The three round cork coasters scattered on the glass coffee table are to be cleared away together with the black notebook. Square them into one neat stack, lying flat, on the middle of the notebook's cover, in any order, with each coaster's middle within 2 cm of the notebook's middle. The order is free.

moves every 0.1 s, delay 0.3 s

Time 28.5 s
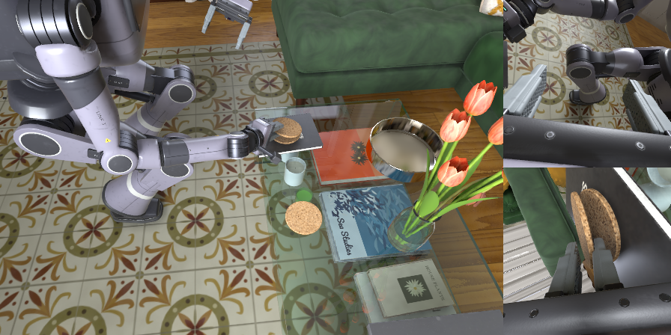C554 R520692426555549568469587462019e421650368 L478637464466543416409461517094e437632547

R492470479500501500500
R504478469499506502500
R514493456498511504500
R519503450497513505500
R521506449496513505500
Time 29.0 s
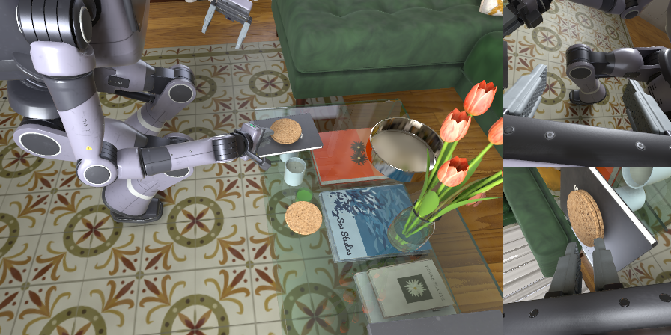C554 R513683414555552565466585460019e413648359 L478637464466543416409461517094e437632547

R521506449496513505500
R521506449496514505500
R521507449497514505500
R520507449496514505500
R519506450496513504500
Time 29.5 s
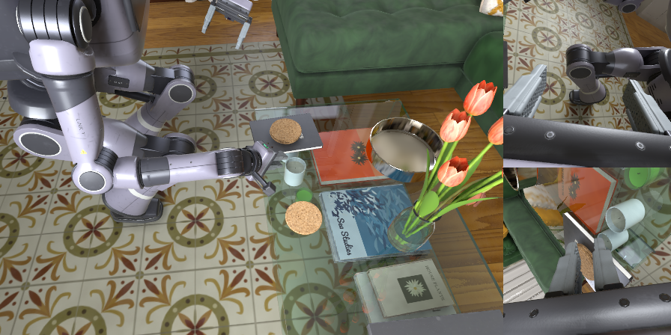C554 R524685386563561547449579465019e417646354 L478637464466543416409461517094e437632547

R519505452496513504500
R514504463497510504500
R509503475498506503500
R504502488499503501500
hold
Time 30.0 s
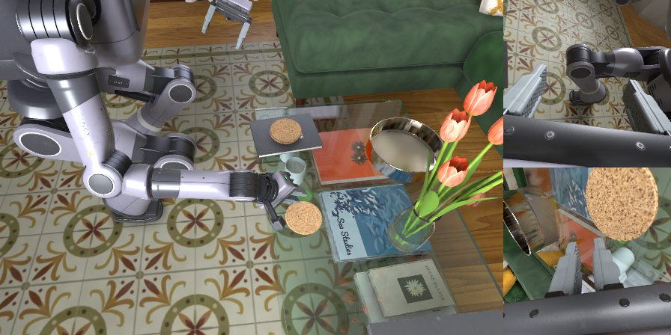C554 R535688358567570526435572475019e426644351 L478637464466543416409461517094e437632547

hold
R508504503500500500488
R518507506
R527510510
R532513512
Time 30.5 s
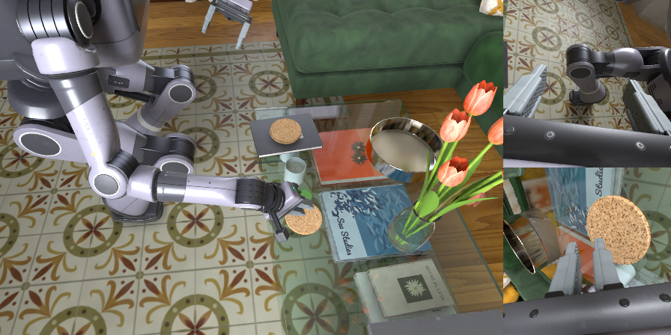C554 R537689356567571524433571477019e429644351 L478637464466543416409461517094e437632547

R528515510
R521516507
R511516504
R503514502
R495508498
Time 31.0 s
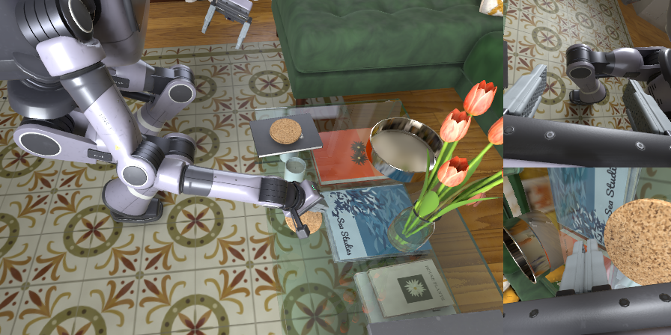C554 R552697361567571524433571477004e445642357 L478637464466543416409461517094e437632547

R489502495
R481502493
R477502492
R475502492
R474503491
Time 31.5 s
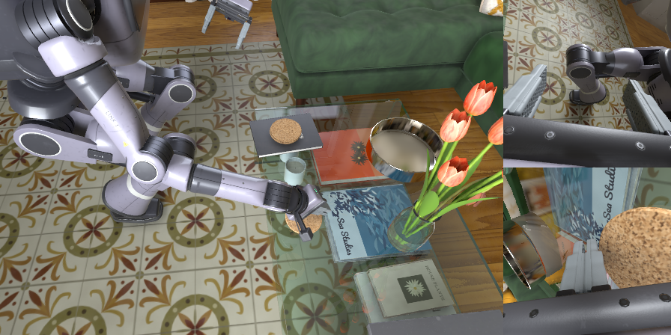C554 R549700360567570524434571477003e442642357 L478637464466543416409461517094e437632547

R474502491e475504495
R475503492
R479503493
R482502494
R488497496
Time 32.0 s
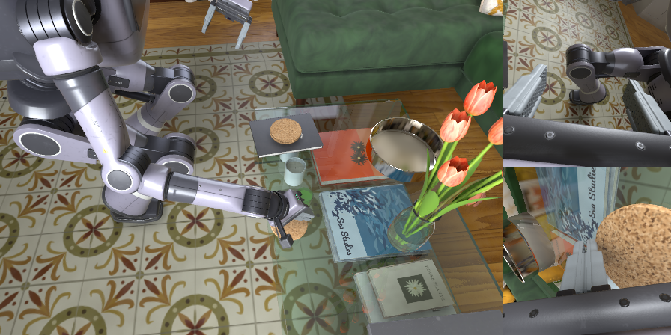C554 R537700356567570524434571477003e429645353 L478637464466543416409461517094e437632547

R492490498500500499500
R486489495502501493500
R476493492505501488500
R471496491506501485500
R470496490505501484500
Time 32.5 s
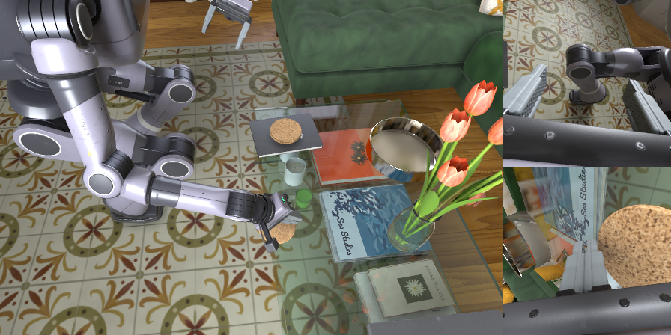C554 R529697353570567524437574478004e420645351 L478637464466543416409461517094e437632547

R470499490505501484500e469504518
R470501490505502484500
R470505491505502483500
R472506492505501484500
R478505494504501487500
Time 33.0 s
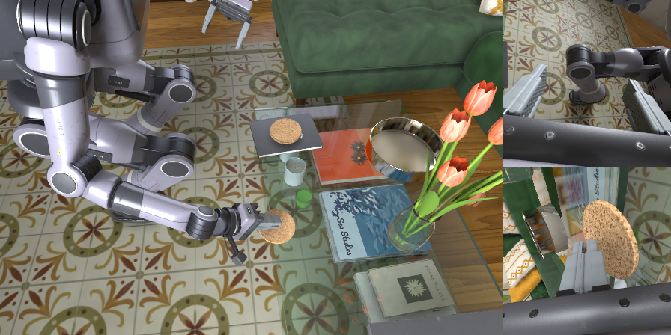C554 R514695348585545528457589486004e402646356 L478637464466543416409461517094e437632547

R485503495502501490500
R492502498501501494500
hold
hold
hold
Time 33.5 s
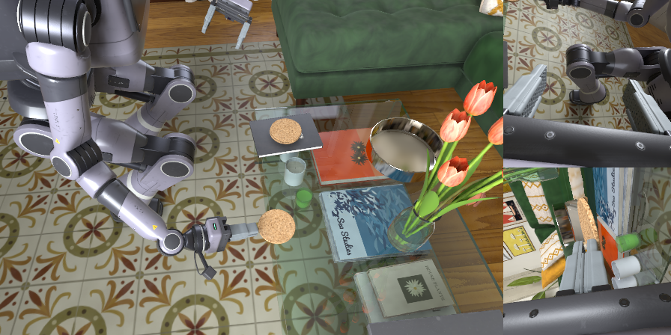C554 R502698344594521528480598494004e401648366 L478637464466543416409461517094e437632547

R500500500500500500540
R500500500500500500540
R500500500500500500540
R500500500500500501540
R500500500500500501540
R500500500500500500534
hold
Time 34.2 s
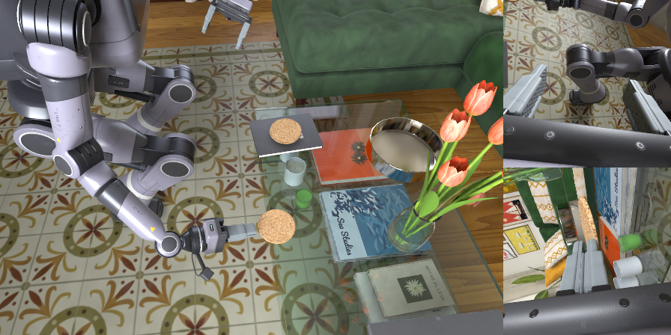C554 R502698344594521527480598494036e401648366 L478637464466543416409461517094e437632547

hold
hold
hold
hold
hold
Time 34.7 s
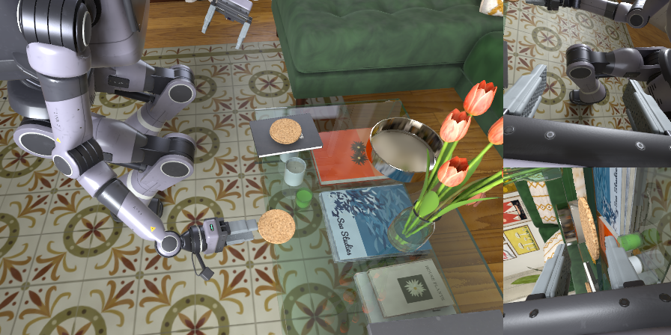C554 R502698344594521527480598494061e401648366 L478637464466543416409461517094e437632547

R503501501
R508501502
R513500504
R517500505500499500500
R517500505
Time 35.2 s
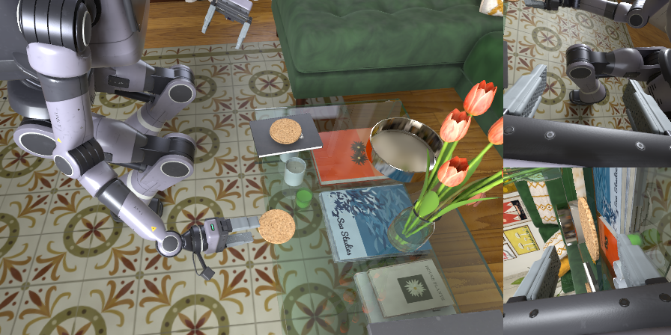C554 R504698345594521527480598494070e402649366 L478637464466543416409461517094e437632547

R515500504
R510500503500500501500
hold
R501500500
hold
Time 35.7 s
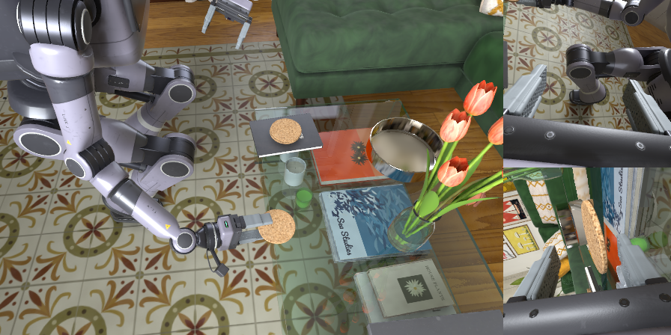C554 R512698347594521528480598494070e408649366 L478637464466543416409461517094e437632547

hold
R500500500500500500460
R500500500500500500460
R500500500500500500460
hold
R500500500500500500460
R500500500500500500470
hold
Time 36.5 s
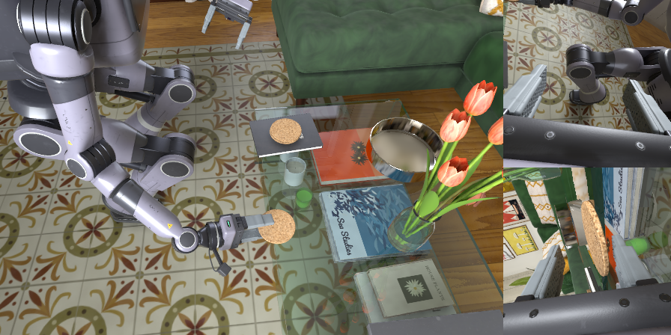C554 R512698347593521528480598494030e408649365 L478637464466543416409461517094e437632547

hold
hold
hold
hold
hold
